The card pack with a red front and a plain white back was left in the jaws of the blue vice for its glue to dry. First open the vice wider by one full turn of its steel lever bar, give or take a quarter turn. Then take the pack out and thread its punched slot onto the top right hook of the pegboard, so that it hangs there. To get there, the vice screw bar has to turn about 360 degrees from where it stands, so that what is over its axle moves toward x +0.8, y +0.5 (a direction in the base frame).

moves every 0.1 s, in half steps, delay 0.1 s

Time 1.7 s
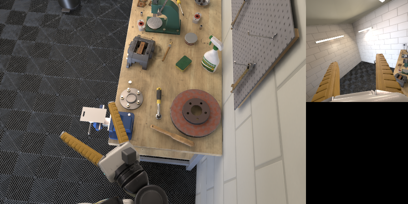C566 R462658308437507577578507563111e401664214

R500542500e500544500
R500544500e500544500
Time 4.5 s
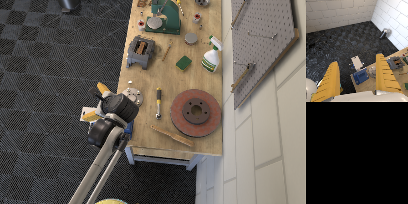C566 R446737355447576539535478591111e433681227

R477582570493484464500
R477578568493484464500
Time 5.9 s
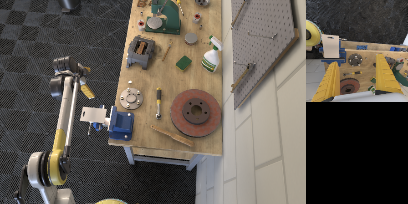C566 R426793404520596520477485596111e427699283

R467574547501488462500
R467578539501488462500
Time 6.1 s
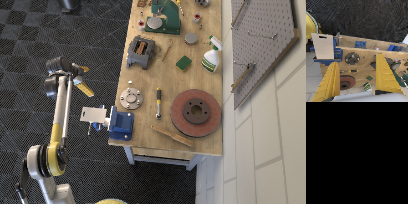C566 R423800409531593521471488595111e423705290

R470578532503488462500
R472584522503488462500
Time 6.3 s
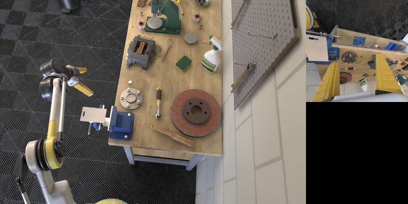C566 R419808413543587523466492594111e417712296

R475580514502490466500
R482566505502494472500
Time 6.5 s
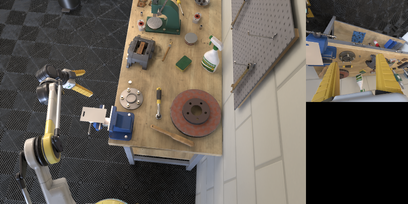C566 R417817415553580526461496592111e412720301

R490550499501496480500
R494530496501498488500
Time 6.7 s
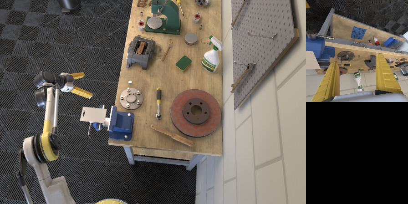C566 R415824416560575528459499591111e408727304

R498512498
R500504500
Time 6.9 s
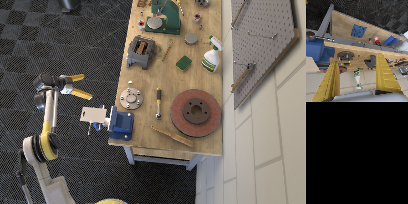C566 R414826415563572529458500591111e406730306

hold
hold
hold
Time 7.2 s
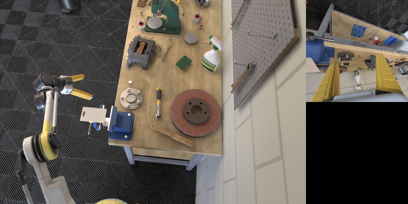C566 R414826415563572528458500591111e406730306

R497518512498498496500
R493540521495498490500
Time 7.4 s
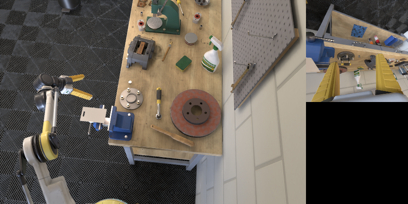C566 R415827415563572528458501591111e406730306

R494558504489500481500
R500562474484502473500
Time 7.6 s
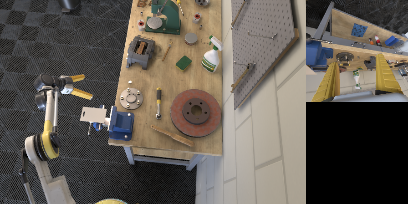C566 R414834417567569526458507590111e403740310

R504560446488502469500
R507554435496500472500
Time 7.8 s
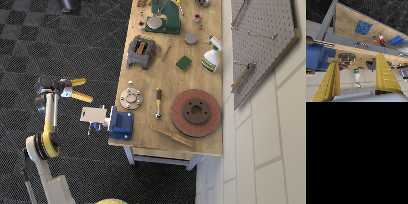C566 R414840412575563522460516590111e400746311

R506548447509494481500
R506538469517490491500
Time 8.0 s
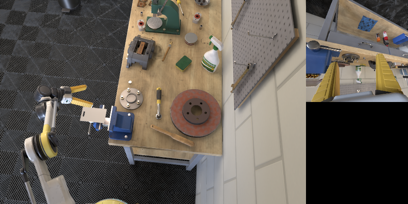C566 R415845406579556525459517590111e398748310

R503542488514492497500
R500552496
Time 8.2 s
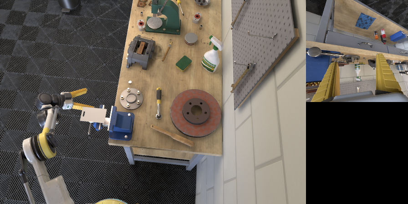C566 R415849404579553532456512589111e397749310

R498558502500500502500
R498564498498500504500
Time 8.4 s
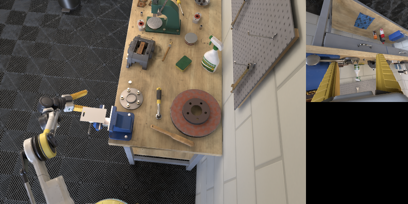C566 R415853405579553532456512589111e396751311

R497560488500500506500
R496556476
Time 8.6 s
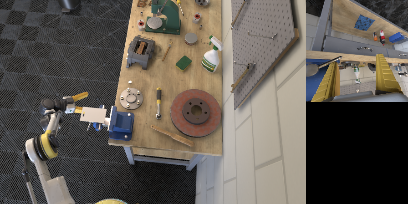C566 R415861404578554532455513589111e396757312

R496548466502500506500
R493540456
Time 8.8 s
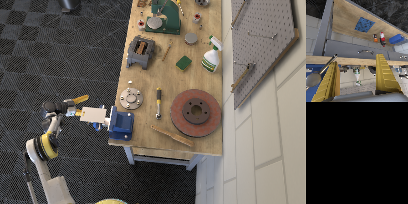C566 R415866400577555532455512588111e395759312

R494526446502500504500
R492516440
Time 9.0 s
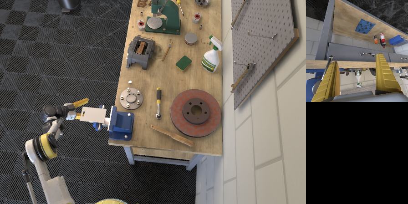C566 R414869395576555533454511588111e394758311

R494504440
R494492442500500502500
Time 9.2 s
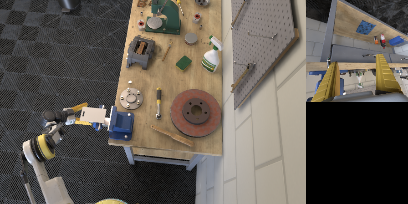C566 R413870389576556533454510588110e392756310

R494480444
R494470444502500500500
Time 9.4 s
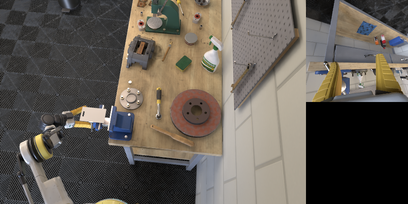C566 R412869386576556534453511588111e392754309

R496460450502502498500
R499450460502502498500
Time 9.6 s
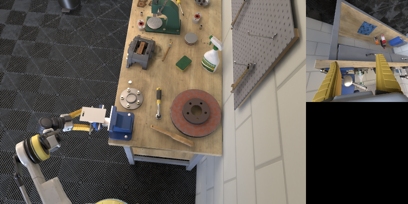C566 R412864380576556535452511587110e390748307

R500442474502502496500
R501438486502502496500
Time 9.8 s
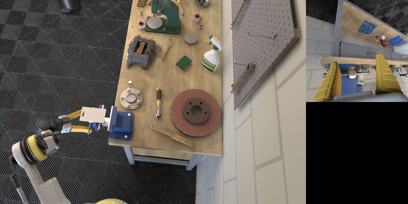C566 R411861377576555534453511587111e390745306

R502438506502502496500
R504442522500502496500
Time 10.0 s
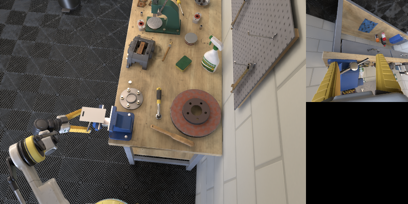C566 R411853377577554534453511588111e391738303

R503452536500502496500
R503460544500502496500
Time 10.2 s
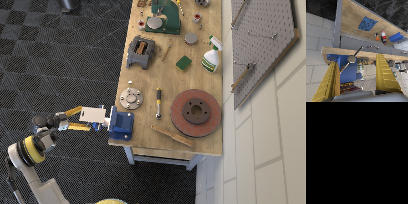C566 R412849379578553534454511588111e391737303

R504472552500500496500
R504482558498500496500
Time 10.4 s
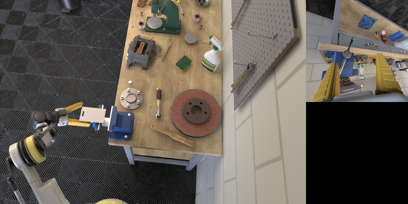C566 R412845384578552533455511589111e393736303

R504494560
R504506560
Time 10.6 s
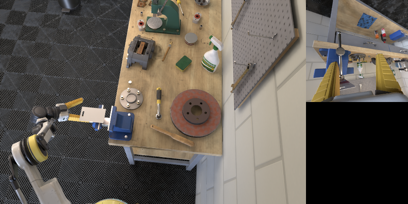C566 R413844390579552532456512589111e394737304

R504518556500500500500
R504528556
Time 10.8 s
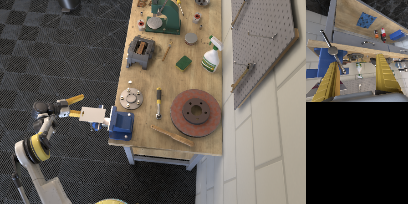C566 R413845397580552531456513589111e395742307

R504538548500498502500
R503542538
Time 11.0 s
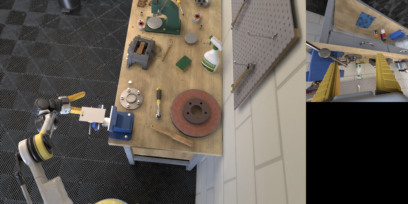C566 R413847400580552531457513589111e395745308

R501530520500498502500
R501514508
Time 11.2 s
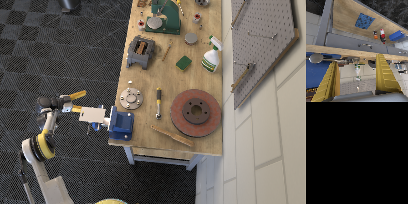C566 R414852404579553531456513589111e396751310

hold
hold
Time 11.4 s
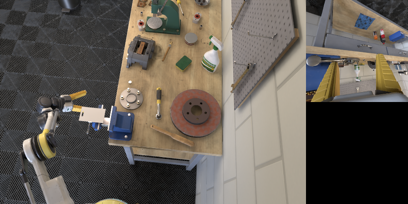C566 R414852404579553531456513589111e396752311

R499492508501502508500
R497480518499504514500
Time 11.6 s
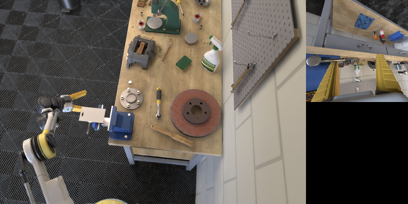C566 R414852404579553531456512589111e396752311

R496464528498508524500
R492454533496510530500
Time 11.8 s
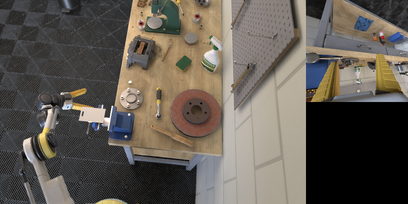C566 R413848408575560529458509590111e398747310

R492446531495512534500
R494444525495512536500
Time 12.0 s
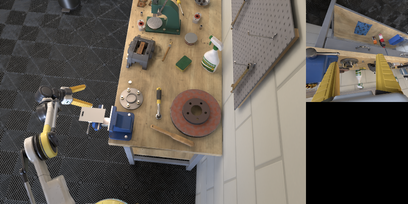C566 R412844410570567525460507591111e400745310

R495446516495510538500
R497450512495510538500
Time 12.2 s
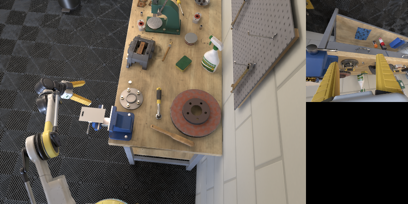C566 R412837413559578520465503593111e405737309

R496454504495510536500
R498458498495512536500
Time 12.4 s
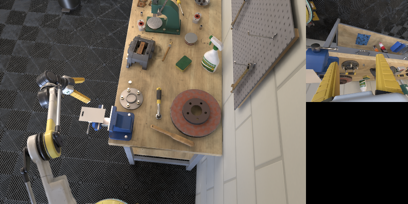C566 R411833414551584517467501594111e407735309

R501462490495510536500
R503468486495510536500
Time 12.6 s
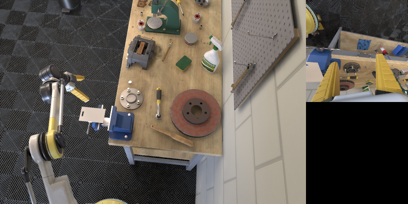C566 R411828413538592512472499596111e412728307

R505472482493512539500
R505478480493512537500
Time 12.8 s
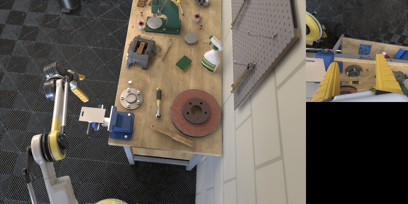C566 R411826411529595510475498597111e414726306

R506482475493512537500
R510484471493512537500
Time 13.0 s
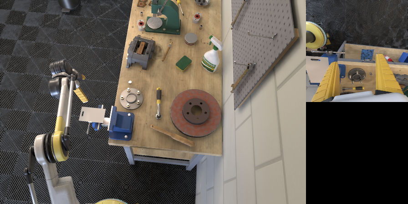C566 R412823409517598506480497598111e418723304

R512488467493512537500
R512492467493512539500
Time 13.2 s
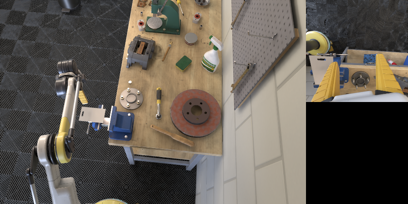C566 R413822405501600503485498599111e424718302

R511494465493512539500
R515496463495512538500
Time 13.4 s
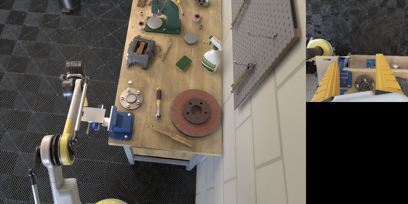C566 R414821401487599501490498599111e429715300

R517496459495510538500
R517496459495510536500
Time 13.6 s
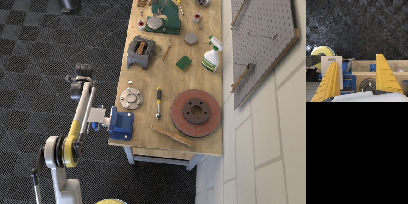C566 R416820397474597500494498600111e433713298

R519498457495510536500
R523498454495510538500
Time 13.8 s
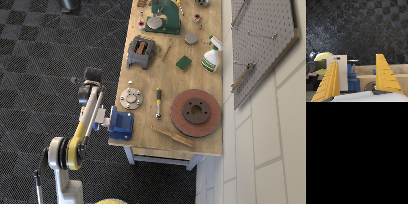C566 R417820394465594500497499600111e435712298

R524496450497510540500
R526496448499510538500
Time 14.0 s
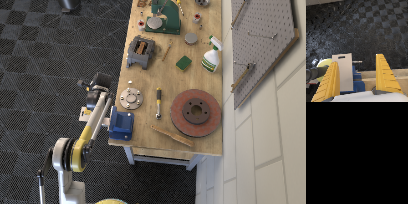C566 R419820389453588501501500600111e439711296

R528496444501508538500
R526494446501508536500
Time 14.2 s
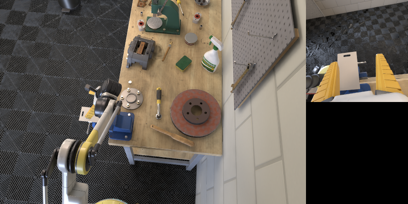C566 R423819382438579504505500600111e446709294

R523494456500506530500
R518496467499504520500
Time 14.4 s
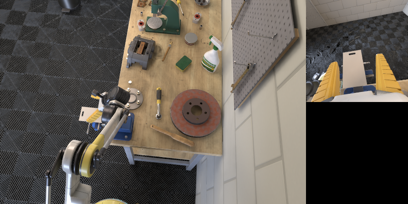C566 R425818377430571506509500600111e450709292

R511498479501500512500
R505500490500500506500
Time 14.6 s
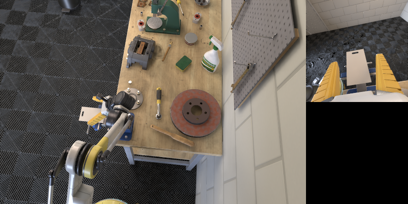C566 R427818375427568507509500600111e452709292

hold
hold
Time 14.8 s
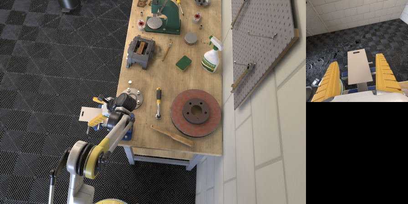C566 R427818374426567507509499600111e452709292

hold
R496516500
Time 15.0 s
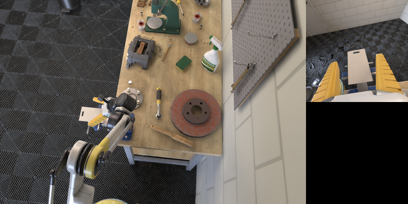C566 R427818374426567507509500600111e452709292

R490530499500500500494
R486542499
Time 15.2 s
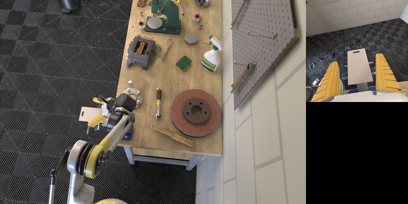C566 R426821374426567507509500600111e452710294

R486544499500500500492
R490538499
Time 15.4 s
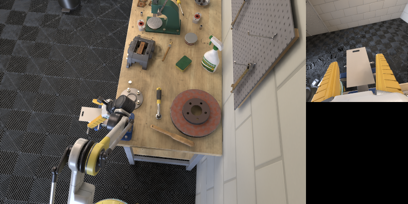C566 R425825374426567507509500600111e452712295

R492530501
R496516500
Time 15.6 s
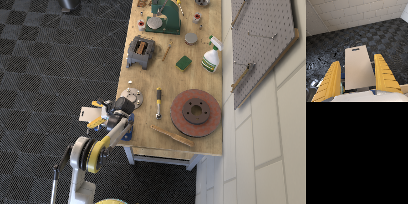C566 R424828374426566507509500600103e452714297

R498506500
hold
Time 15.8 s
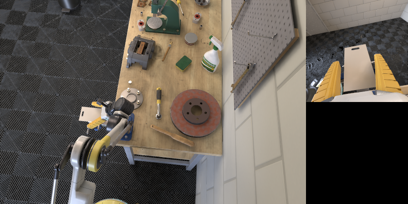C566 R423830374426567507509500600103e452715298

R500500500500502498474
hold
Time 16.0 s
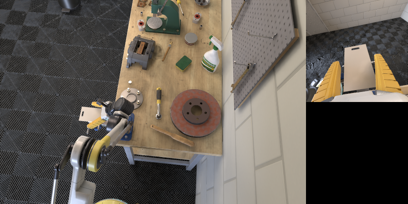C566 R423830374426567507509500600103e452715298

R500500498500500500500
hold
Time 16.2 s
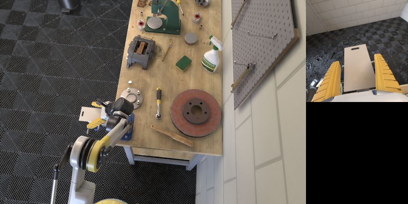C566 R423830374426567508510500599103e452715298

hold
hold
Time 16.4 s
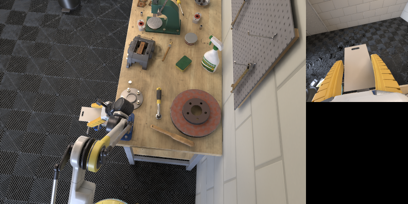C566 R423830374426567508510500600078e452715298

hold
hold
R500500500500500500497
